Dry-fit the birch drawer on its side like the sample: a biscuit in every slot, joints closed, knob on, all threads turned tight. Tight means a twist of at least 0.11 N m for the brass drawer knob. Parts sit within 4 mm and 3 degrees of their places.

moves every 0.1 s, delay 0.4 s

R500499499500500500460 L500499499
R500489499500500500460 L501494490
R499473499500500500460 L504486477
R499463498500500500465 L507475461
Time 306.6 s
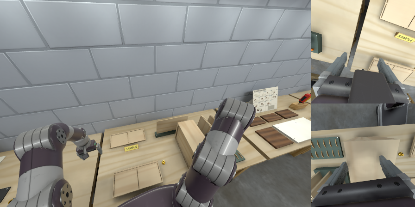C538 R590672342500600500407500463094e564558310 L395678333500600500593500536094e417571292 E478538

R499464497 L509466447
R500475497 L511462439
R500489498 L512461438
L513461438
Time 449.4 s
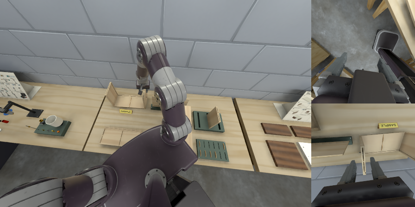C560 R477672378491598519401492493042e498555334 L384666201500600500583500556094e410547213 E466560

R504495503510496501500
R505494502510495501500
R508493502512492501500
R512491503515489501500
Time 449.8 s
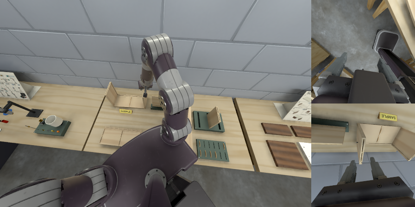C560 R479666380483591539403490478042e503552328 L384665201500600500583500556094e410546213 E466560

R516490504517488500500
R526491504518485498500
R536495503519482496500
R545501500516480496500
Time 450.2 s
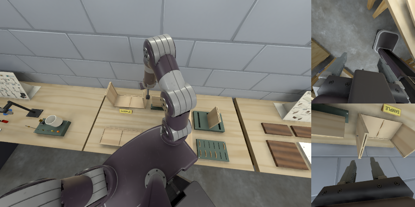C560 R481664381478583551405493469042e505551326 L384666201500600500583500556094e410546213 E466560

R549508498513480495500
R553514495508481495500
R555517493502480494500
R557518489496477493500
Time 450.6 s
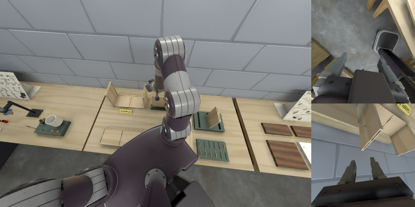C560 R491660383466569564414506449042e514553328 L384666201500600500583500556094e410546213 E466560

R559517487491474492500
R559514486486471491500
R558511485483468490500
R549507487485472491500
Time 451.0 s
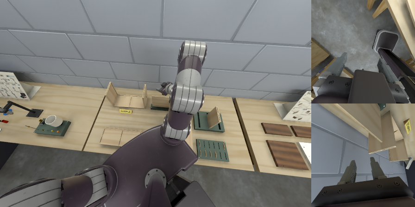C560 R512665380452564560433519428042e536560334 L384665201500600500583500556094e410546213 E466560

R536503490489479493500
R519500495493488495500
hold
hold
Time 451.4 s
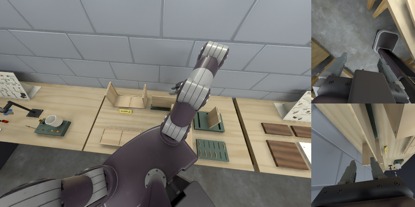C560 R535671374441576526471510405042e555563336 L384665201500600500583500556094e410546213 E466560

hold
hold
hold
hold
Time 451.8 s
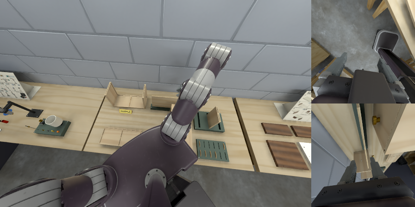C560 R545672371442582505491500400042e558565338 L383665201500600500583500556094e410546213 E466560

hold
R498500500
hold
hold
hold
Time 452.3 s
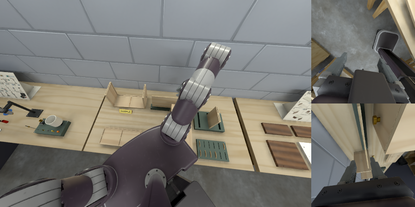C560 R545672371443582505491500400042e558565338 L384665201500600500583500556094e410546213 E466560

R490513495500501500500
R479527492500502500484
R472537494
R471539498
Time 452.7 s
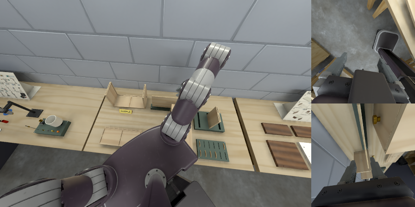C560 R545672371443582505491500400042e558565338 L384665201500600500583500556094e410546213 E466560

R474535500
R479529501
R489516501
R497505500
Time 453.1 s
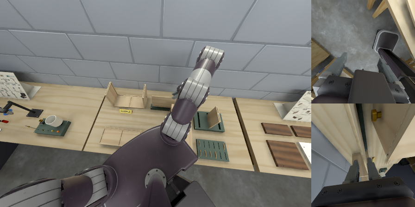C560 R536684369443582506489500401026e556570342 L384665201500600500583500556094e410546213 E466560

hold
R500499499500500500474
hold
hold
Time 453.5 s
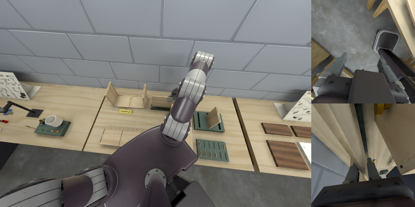C560 R529694369443582506489500401026e553579347 L384665201500600500583500556094e410546213 E466560

hold
R499498500
R499488500
R500477500
R500473499501500500500
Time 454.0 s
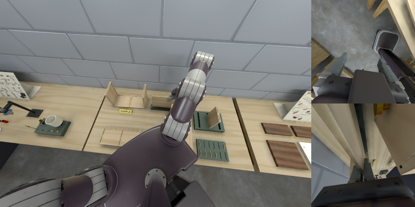C560 R529694369443582506489500401010e553579348 L384665201500600500583500556094e410546213 E466560

R500477499
R500485499
hold
hold
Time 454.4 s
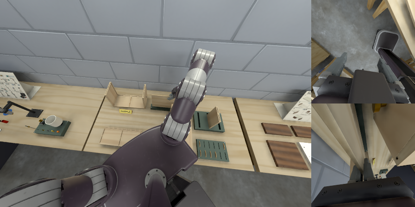C560 R529688369443582506489500401010e552576346 L384665201500600500583500556094e410546213 E466560

hold
hold
R498483506
R495466513
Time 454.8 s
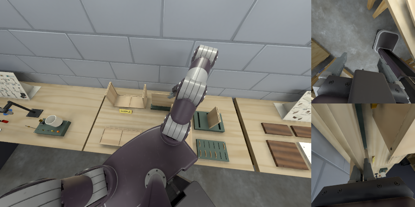C560 R529683370443582506489500401010e551570344 L384665201500600500583500556094e410546213 E466560

R492448520
R490438524
R489432527
R487432527
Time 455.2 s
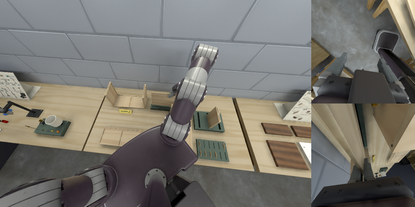C560 R528679371443582506489500401010e550569343 L384665201500600500583500556094e410546213 E466560

R483437528500499501500
R476445528
R466457528
R457468527
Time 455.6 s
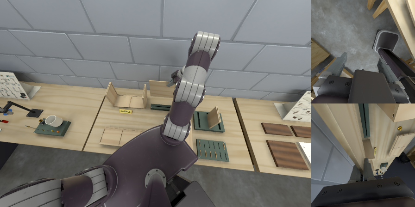C560 R525654382444582506489500401010e543555337 L384665201500600500583500556094e410546213 E466560

R446480527
R438489528
R433496528501499501500
R431498527
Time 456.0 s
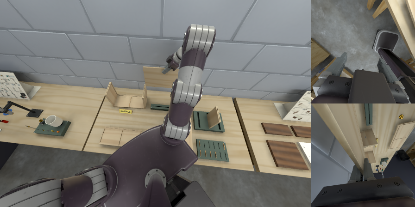C560 R511632395444582505490499401010e532548334 L384665201500600500583500556094e410546213 E466560

R431499525
R430500522
R431503515
R433507506
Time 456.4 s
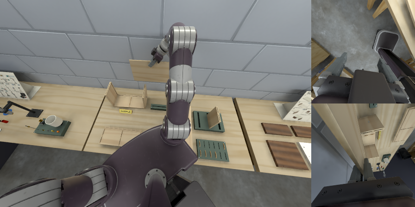C560 R488630405444583504491499400010e523551339 L384665201500600500583500556094e410546213 E466560

R436511495
R441513487500499501500
R454512485
R469509487
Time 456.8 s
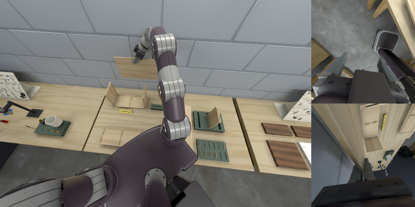C560 R459631413444583504491499400010e509560345 L384665201500600500583500556094e410546213 E466560

R485505491
hold
hold
hold
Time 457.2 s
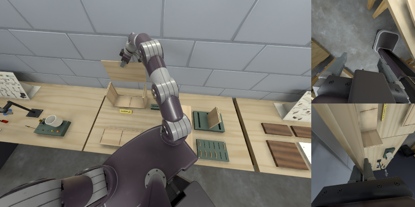C560 R436637409444583504492499400010e497566346 L384666201500600500583500556094e411546213 E466560

hold
hold
hold
R503498499
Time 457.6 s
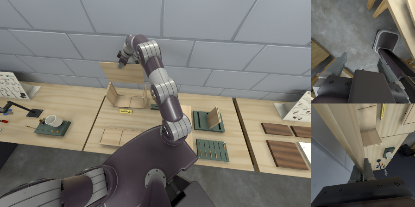C560 R434638407443582504492499400010e494567345 L384665201500600500583500556094e410546213 E466560

hold
hold
hold
hold
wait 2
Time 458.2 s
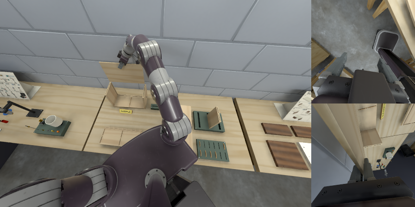C560 R434638407443582504492499400010e495567345 L384666201500600500583500556094e410546213 E466560

hold
R501505498501500500500
R500511498
R500509498
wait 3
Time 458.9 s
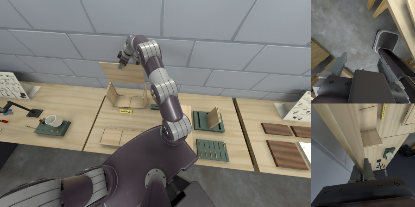C560 R434639407444582505492500400010e494567345 L384665201500600500583500556094e410546213 E466560

hold
hold
R501499499
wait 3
R502499499
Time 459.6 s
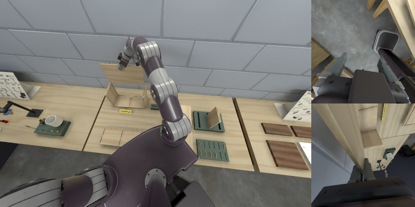C560 R434641407444582505492500400010e494568345 L384666201500600500583500556094e410546213 E466560

R502501500
R502502500
R502503499
hold
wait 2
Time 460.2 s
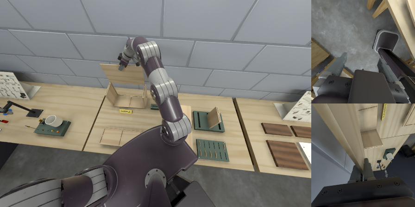C560 R434642407444582505492500400010e494568346 L384666201500600500583500556094e410546213 E466560

R501500500500501501500
R501501500
R501501500
hold
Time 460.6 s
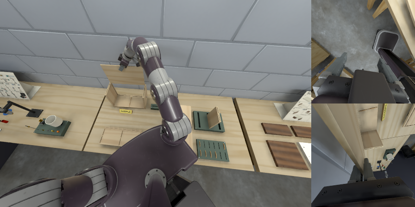C560 R434643407444583505492500400010e494568346 L384666201500600500583500556094e410546213 E466560

hold
hold
R501501500
R501502500
hold
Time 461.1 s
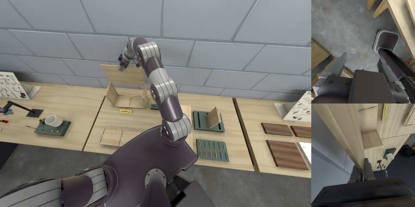C560 R434644407443582505491500400010e494569346 L384666201500600500583500556094e410546213 E466560

hold
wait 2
R501506499
R501515498
R501529498
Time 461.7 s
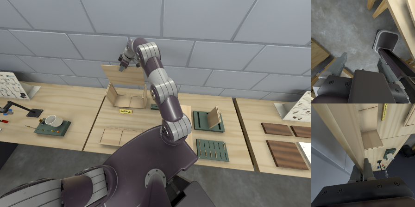C560 R434644407443582505491500400010e494569346 L384666201500600500583500556094e410546213 E466560

R501541499
R501550500
R501552501
R501554500
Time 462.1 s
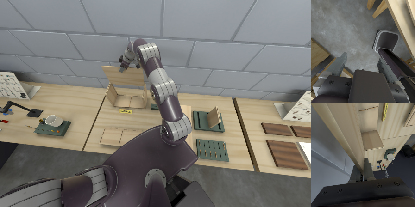C560 R434647407443582505491501400010e493570347 L384666201500600500583500556094e410546213 E466560

R501553500
R501554500
R501552500
R501546500
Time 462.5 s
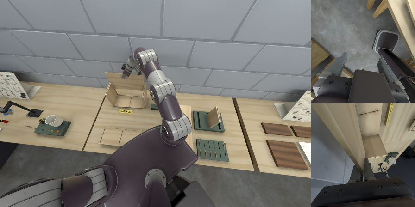C560 R433668407443582505492500400010e491582352 L384666201500600500583500556094e410546213 E466560

R501538500
R501527500
R501518500
R501513500
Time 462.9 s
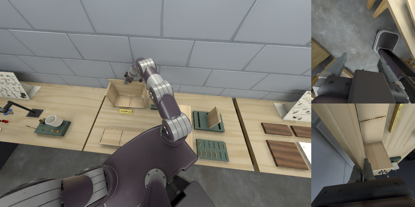C560 R433685407443582505492500400010e490593355 L384666201500600500583500556094e410546213 E466560

R501514500
R501515500
hold
hold
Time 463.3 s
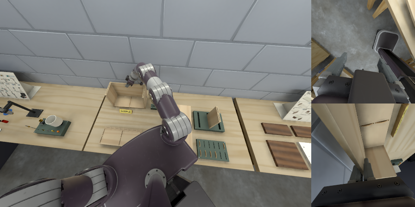C560 R433693408443582505492500400010e489603356 L384666201500600500583500556094e410546214 E466560

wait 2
R501508500
R501503500500501499516
R501502500
hold
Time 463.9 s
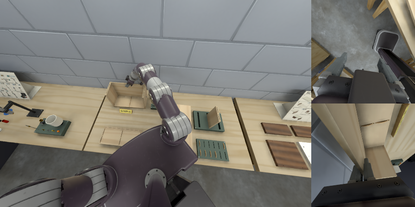C560 R433693408443582505491500400010e489603357 L384666201500600500583500556094e410546214 E466560

hold
R503495498
R511484497
R521471497
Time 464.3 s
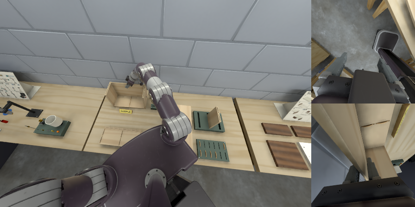C561 R434694407443582505491500400026e490602354 L384665201500600500583500556094e411546212 E466560

R531457497
R537451496500500500516
R541460491498502498500
R542475487497506496500
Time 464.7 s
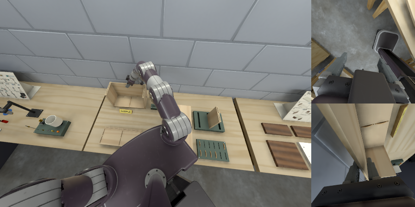C560 R436690406443582506490501400026e490599355 L384665201500600500583500556094e411546213 E466560

R539488487501509497500
R535495489507510499500
R529498491515511502500
R524498494521510503500
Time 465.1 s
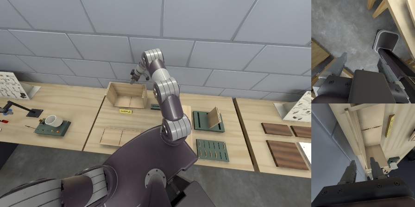C560 R451673404445583507488500401042e498579352 L384665201500600500583500556094e410546213 E466560

R524499494522510501500
R525499494521510498500
R525500494518509494500
R524501494514508490500
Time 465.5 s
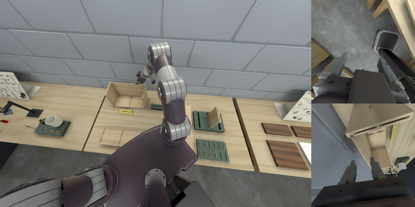C560 R465671400446578531471518406042e507568343 L384665201500600500583500556094e410546213 E466560

R524502493509508487500
R525502492505508485500
R528502489498507485500e502497481
R531503486492506487500e504492488
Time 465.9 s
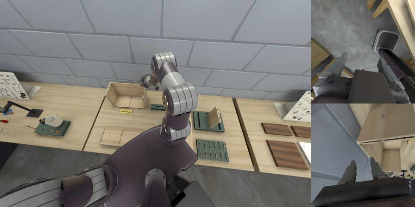C560 R473670399455570555463541417042e509570333 L384665201500600500583500556094e410546213 E466560

R530503485487506490500e506492493
R526503487485505493500e505488502 Le501500500
R523502489485504495500
R526503489484505495500
